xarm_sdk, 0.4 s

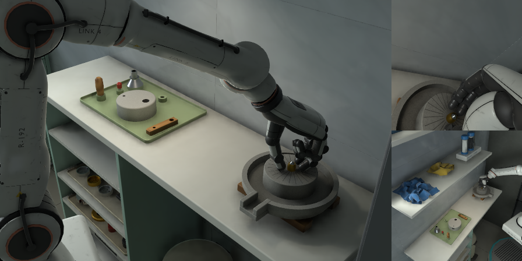R 643 26 106, 1 0 -100, 97 -24 1, 26, tips 21 42 176, 34 90 178, 9 89 178, -14 58 93, -30 56 84. Camera 92 -652 728, 35 77 -53, 91 -42 0
arm.set_servo_cartesian([643.3, 25.6, 106.5, 179.6, 0.2, 76.0])
arm.set_gripper_position(164)
arm.move_thumb(21.4, 42.0, 176.1)
arm.move_index(34.1, 89.8, 177.7)
arm.move_middle(8.9, 89.3, 177.6)
arm.move_ring(-13.8, 57.7, 92.8)
arm.move_little(-30.3, 55.7, 83.6)

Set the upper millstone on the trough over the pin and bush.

arm.set_servo_cartesian([642.2, 28.4, 122.7, 179.6, 0.2, 76.0])
arm.set_gripper_position(221)
arm.move_thumb(21.4, 35.8, 176.2)
arm.move_index(33.3, 97.6, 177.7)
arm.move_middle(8.8, 97.3, 177.6)
arm.move_ring(-13.8, 56.8, 93.7)
arm.move_little(-29.8, 55.8, 83.7)
